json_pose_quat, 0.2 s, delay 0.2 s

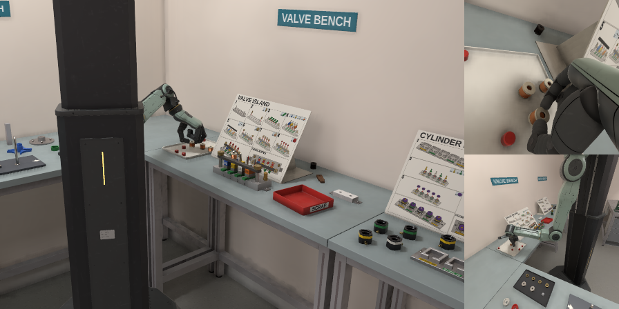R 413 -363 35, 0 0 -100, -29 -96 0, 8, tips 22 36 128, 24 74 131, 8 53 77, -13 50 69. Base. Camera -1638 -74 666, 93 -21 -31, -22 -98 3
{"arm": {"position": [0.413, -0.363, 0.035], "rotation": [0.002, -0.989, 0.147, -0.002], "gripper": 0.008, "thumb": [0.022, 0.036, 0.128], "index": [0.024, 0.074, 0.131], "middle": [0.008, 0.053, 0.077], "ring": [-0.013, 0.050, 0.069]}, "base": [0.000, 0.000, 0.000]}

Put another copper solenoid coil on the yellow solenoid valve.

{"arm": {"position": [0.354, -0.386, 0.087], "rotation": [0.002, -0.989, 0.147, -0.001], "gripper": 0.000, "thumb": [0.023, 0.041, 0.126], "index": [0.025, 0.068, 0.128], "ring": [-0.013, 0.051, 0.068]}}
